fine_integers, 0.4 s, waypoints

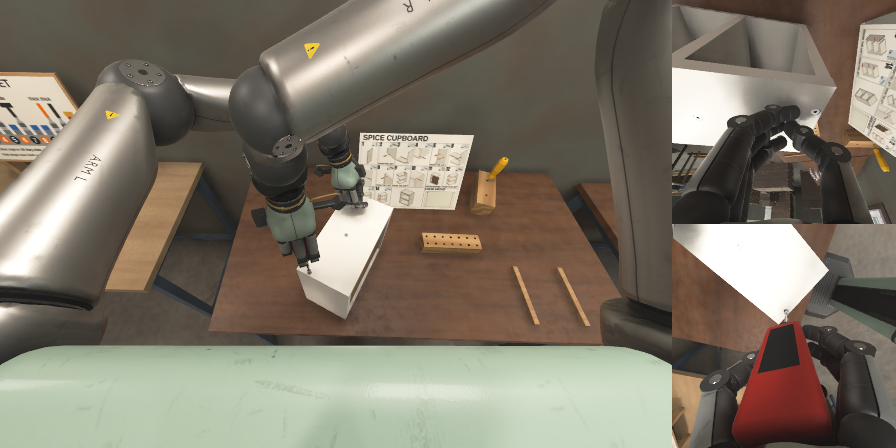R 353 77 409, 0 2 -100, -95 -31 0, 36, tips 0 -22 143, 23 27 145, 0 32 147, -23 -15 136. L 564 -65 278, -16 -34 -93, 90 -43 1, 0, tips 0 8 144, 23 8 139, 0 -6 147, -23 -2 145. Base. Head 0 57. Camera 120 0 848, 54 0 -84, 0 -100 0
35310,7748,40924,-25305,18387,161,3597,0,-2187,14290,2303,2724,14544,0,3180,14664,-2303,-1467,13639,56439,-6457,27799,24433,15487,-4721,0,0,847,14432,2303,753,13896,0,-581,14722,-2303,-182,14539,0,0,0,8,10004

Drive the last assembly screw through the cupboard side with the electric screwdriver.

35423,7533,39380,-25106,18719,180,2111,0,1370,12378,2303,360,13797,0,328,13899,-2303,-1554,13577,56431,-6253,27055,24432,15559,-4896,0,0,557,14331,2303,-210,14572,0,-232,14544,-2303,-213,14554,-7,11,3,9,10006
